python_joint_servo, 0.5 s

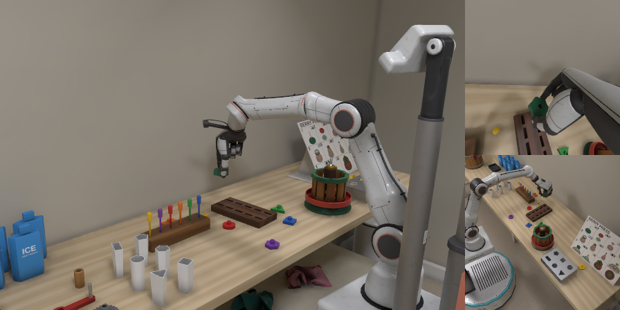R joints -8 22 78 -42 57 37, 777 49 166, 5 5 -100, 87 -50 2, 31, tips 22 30 176, 22 102 178, 9 64 89, -14 60 79, -31 59 73. Torso joints 320. Base. Camera -536 1112 734, 73 -62 -29, -64 -77 2
arm.servo_j([-0.144, 0.392, 1.369, -0.733, 0.992, 0.642])
arm.gripper.move(0.031)
arm.move_thumb(0.022, 0.030, 0.176)
arm.move_index(0.022, 0.102, 0.178)
arm.move_middle(0.009, 0.064, 0.089)
arm.move_ring(-0.014, 0.060, 0.079)
arm.move_little(-0.031, 0.059, 0.073)
torso.move(0.320)
base.move(0.000, 0.000, 0.000)

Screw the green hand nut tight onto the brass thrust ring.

arm.servo_j([0.038, 0.165, 1.610, -0.592, 0.901, 0.450])
arm.gripper.move(0.016)
arm.move_thumb(0.024, 0.060, 0.168)
arm.move_index(0.026, 0.071, 0.169)
arm.move_middle(0.009, 0.063, 0.089)
arm.move_ring(-0.015, 0.060, 0.079)
arm.move_little(-0.030, 0.059, 0.073)
